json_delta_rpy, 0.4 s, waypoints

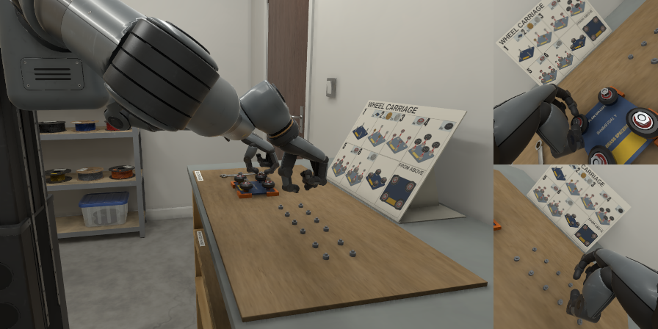R 509 -109 999, 0 0 -100, 98 19 0, 8, tips 17 29 108, 25 64 109, 6 43 75, -13 40 66. L 501 244 947, -1 -1 -100, -99 13 1, 6, tips 17 -30 107, 25 -62 109, 6 -44 73, -13 -40 65. Base. Camera 243 -835 1243, 19 95 -23, 98 -19 0

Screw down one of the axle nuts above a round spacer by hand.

{"right": {"position": {"x": 0.8, "y": -0.9, "z": -0.3}, "thumb": {"thumb_x": -0.7, "thumb_y": -0.7, "thumb_z": 0.1}, "index": {"index_x": -0.6, "index_y": 0.1, "index_z": -0.1}, "middle": {"middle_x": 0.0, "middle_y": 0.0, "middle_z": 0.1}, "ring": {"ring_x": 0.0, "ring_y": 0.0, "ring_z": 0.1}}, "left": {"position": {"x": -2.2, "y": 1.2, "z": 0.2}, "rotation": {"roll": 0.4, "pitch": -0.6, "yaw": 46.2}, "grip": 0.00, "thumb": {"thumb_x": 0.1, "thumb_y": -4.1, "thumb_z": 0.0}, "index": {"index_x": -0.6, "index_y": 6.2, "index_z": 0.0}, "middle": {"middle_x": 0.0, "middle_y": 0.1, "middle_z": 1.3}, "ring": {"ring_x": 0.0, "ring_y": -0.5, "ring_z": 1.3}}}
